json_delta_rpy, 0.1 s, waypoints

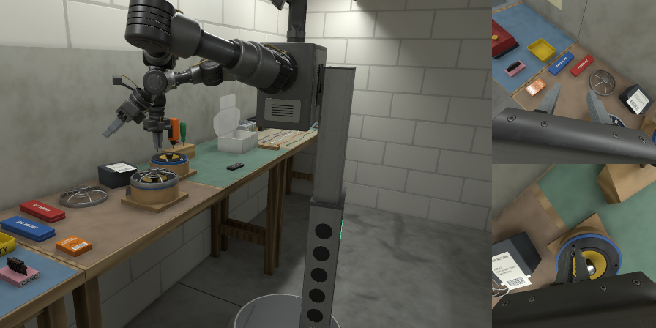R 657 -72 133, 0 0 -100, -50 -87 0, 8. L 513 421 304, 66 24 -71, 34 -94 0, 50. Base. Camera -191 1304 531, 29 -91 -29, -95 -31 3

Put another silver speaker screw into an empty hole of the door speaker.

{"right": {"position": {"x": 0.8, "y": -0.1, "z": -8.6}, "rotation": {"roll": 0.0, "pitch": -0.2, "yaw": 0.1}, "grip": 0.00}, "left": {"position": {"x": 0.3, "y": -0.2, "z": 0.0}, "rotation": {"roll": -0.2, "pitch": 0.3, "yaw": -0.8}}}
